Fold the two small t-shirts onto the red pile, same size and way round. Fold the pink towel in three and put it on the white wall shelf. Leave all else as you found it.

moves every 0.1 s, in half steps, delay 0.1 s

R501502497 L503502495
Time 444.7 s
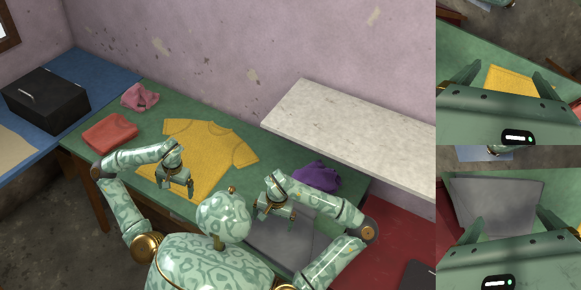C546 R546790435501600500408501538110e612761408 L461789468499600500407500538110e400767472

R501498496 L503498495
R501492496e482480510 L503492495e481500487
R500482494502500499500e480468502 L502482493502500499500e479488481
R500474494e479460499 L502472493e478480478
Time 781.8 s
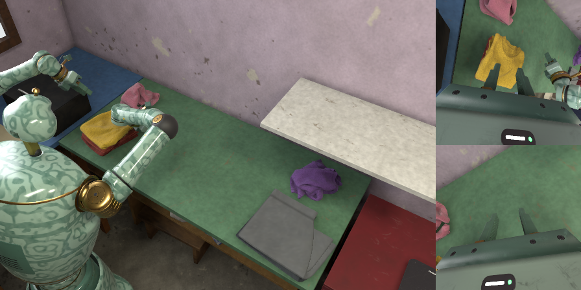C546 R438795562562567542557500418044e454731494 L359767581554583516577459452035e266746553

R524510509510506486500 L502492493503494491500
R516508505507504489500 L501496496502498493500
R509504501
hold
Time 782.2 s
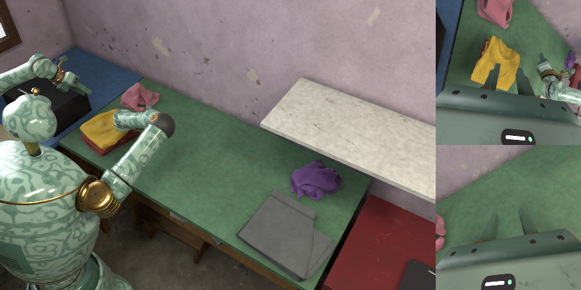C546 R442798565569557544554500416044e451732496 L360766580559578520576455454035e262748551

hold
hold
L499498498
B501494497
B504484491
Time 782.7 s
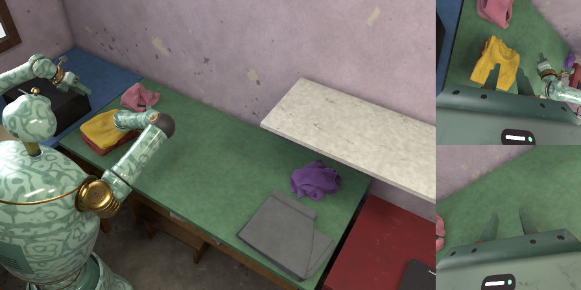C546 R442798565569557544553500416044e451732496 L360765580559578520576455453035e262748551

B506472485
B508462479
B509454475
L501498497500498500500 B511446471
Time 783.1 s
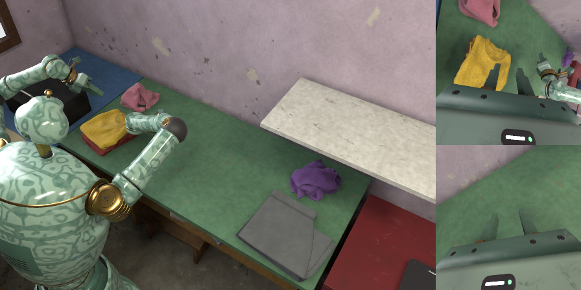C546 R459798558571557541550500413044e465733489 L377765577560578517574455450035e279748552

B512441469
B512439467
R499498498 B512438466
B512439467
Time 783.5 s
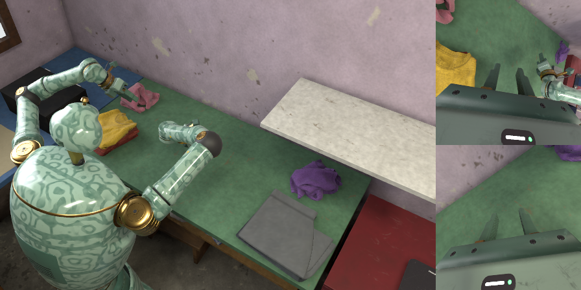C546 R497798541575557534541500409044e496732472 L417766567561578512569455444035e316748552

B511442468
B510448471
B509455476
B507465481
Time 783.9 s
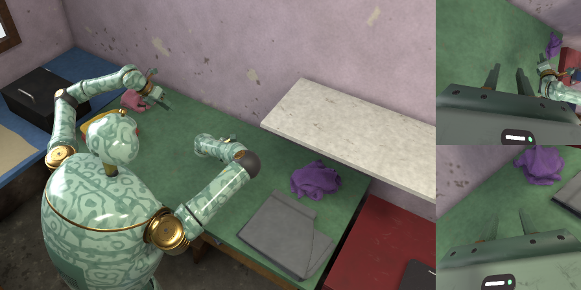C546 R532798519577557526532500405044e525732451 L456765553562579506564455437035e354748549

B505475486
B503486492
hold
hold
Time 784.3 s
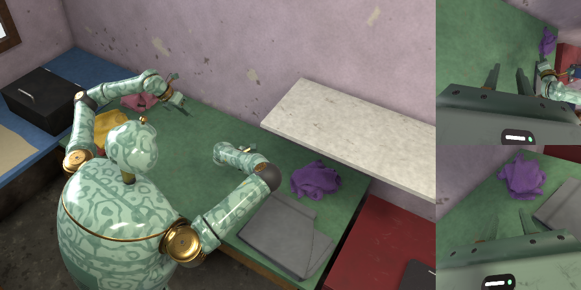C546 R548798508578558523528500404044e537732440 L473765546562579503561455435035e371748546

hold
hold
hold
hold
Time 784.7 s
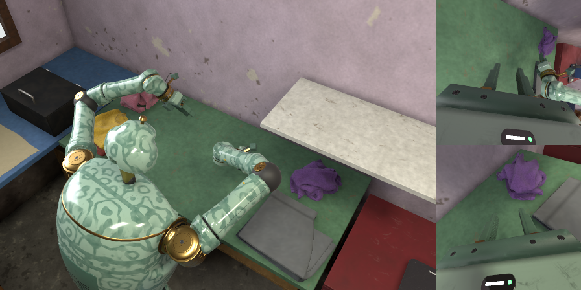C546 R547798508579557523528500404044e537732440 L472765546562578503561455435035e370748546

hold
R513502500499502498500
R529504499501504496497
R544506498503504495500
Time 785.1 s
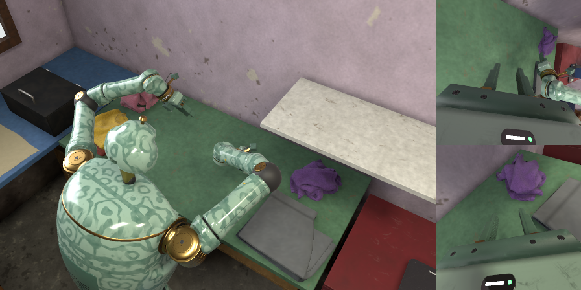C546 R549798508579557522527500404044e537733440 L472765546562578503561455435035e371748546

R554508499502506493500
R559508500501506491500
R559508502501506491500
R561506499502506493500
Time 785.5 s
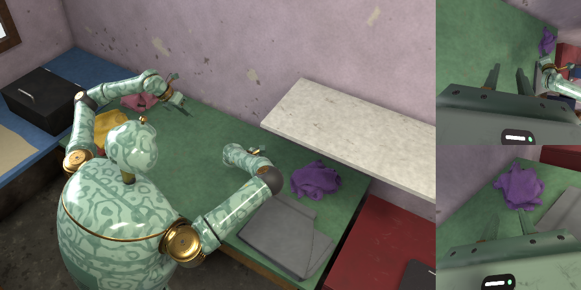C546 R560800509583553519523500403041e539736439 L472765546562578503561455435035e371748546

R560506497502506493500
R559506500502504493500
R559506500501504496500
R559504500
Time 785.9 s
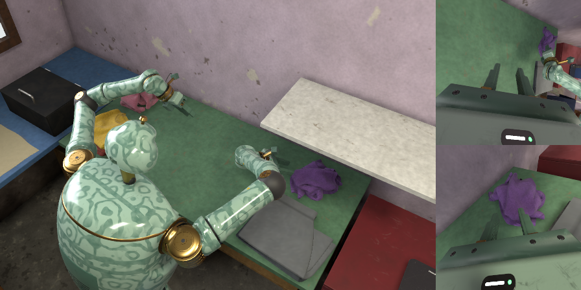C546 R574802509586548516519500402041e541740438 L472765546562578503561455435035e371748546

R558506498
R558506498
R556504499
R552502500501500502500
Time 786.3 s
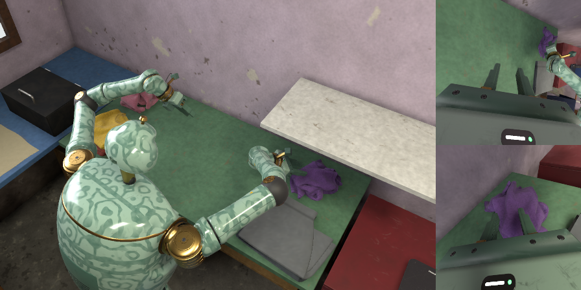C546 R587803509587548515517500402041e543745436 L472765546562578503561455435035e371748546

R546502500
R533500498
R522500497
R510500499
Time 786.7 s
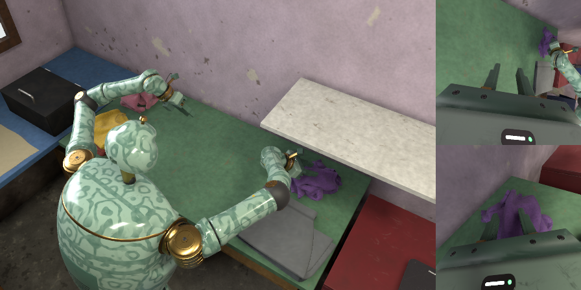C546 R597804509586549515517500401041e545748434 L472765546562578503561455435035e371748546

hold
R500498500500500500497
hold
R497498499
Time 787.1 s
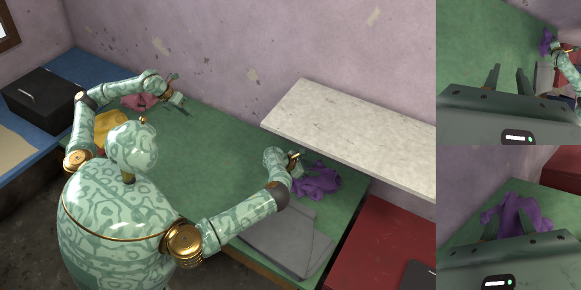C546 R599804509586549515517500401040e545749434 L472765546562578503561455435035e371748546

hold
hold
hold
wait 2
R513498502
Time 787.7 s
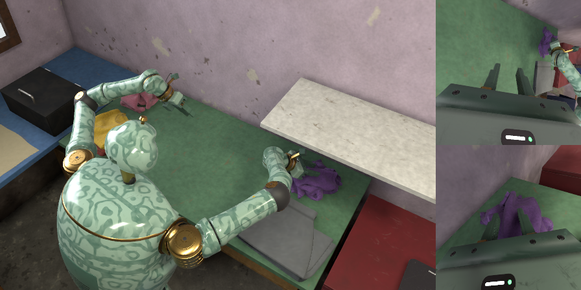C546 R599804509586549515517500401038e545749434 L472765546562578503561455435035e371748546

R527498506500500500497
R537500509
R544500511500498500496
R544500511
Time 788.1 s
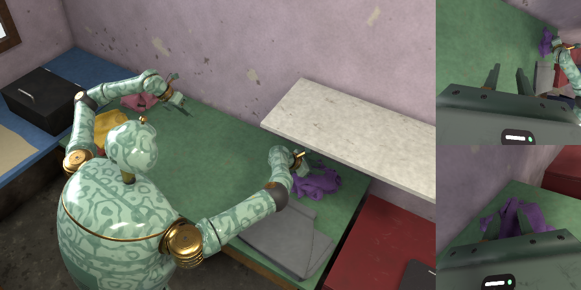C546 R605804511586549515517500401033e544751436 L472765546562578503561455435035e371748546

R539502510501500502497
R536502507
R532504507
R525506507
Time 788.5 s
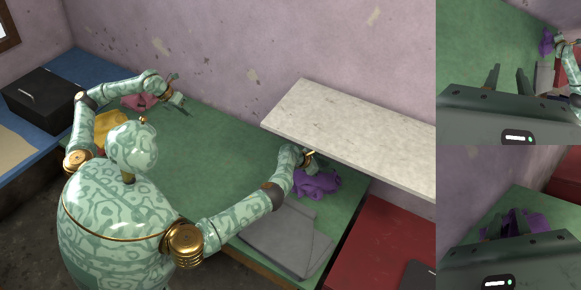C546 R614805513585550515517500401030e542757440 L472765546562578503561455435035e371748546

R520512504501498502500
R515522501499500504500
R511526503
R505524503501500502500
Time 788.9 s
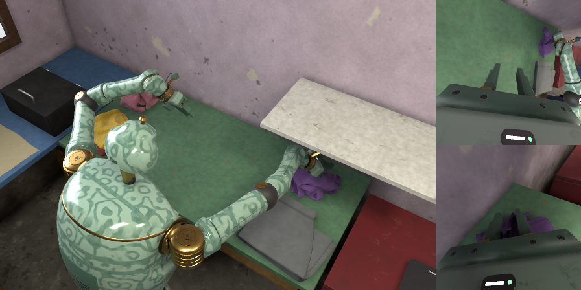C546 R619809514584552515517500402030e537763444 L472765546562578503561455435035e371748546

R502518499
R501508497
hold
hold
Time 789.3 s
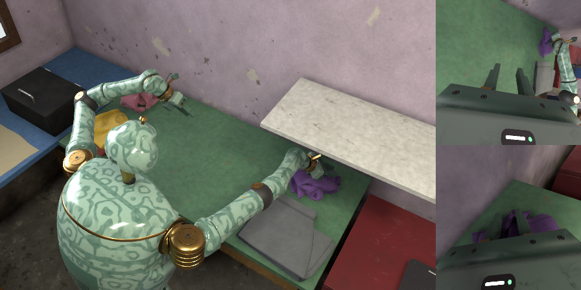C546 R619813514584553515517500402030e534767447 L472765546562578503561455435035e371748546

hold
R500498500500500500490
R500498500500500500490
hold
hold
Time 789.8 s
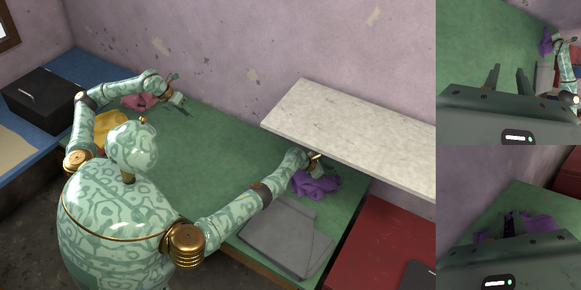C546 R619813514584553515517500402020e533767448 L472765546562578503561455435035e371748546

R499498498500500500490
R499498498500500500490
hold
hold
R500498500500500500495
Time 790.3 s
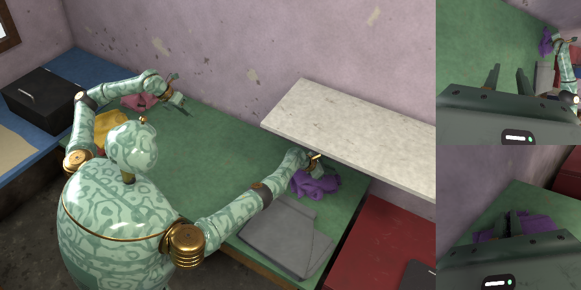C546 R619813514584553515517500402010e534767447 L472765546562578503561455435035e371748546

R500498500500500500495
hold
R499500498
hold
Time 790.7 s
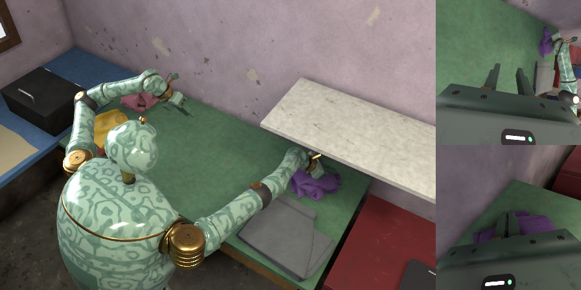C546 R619813514584553515517500401003e533767448 L472765546562578503561455435035e371748546

hold
hold
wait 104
R484490503500498500500 L491498505
R468482506499496498500 L480498511
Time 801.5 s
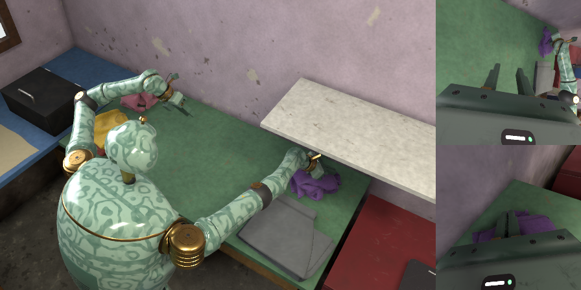C546 R619813514584553515518500402003e533767448 L472765546562578503561455435035e371748546

R450474508501494497500 L470498516
R435472513501492497500 L463498521500502500500
R430476517499490498500 L460498526
R428482519499490498500 L461500528
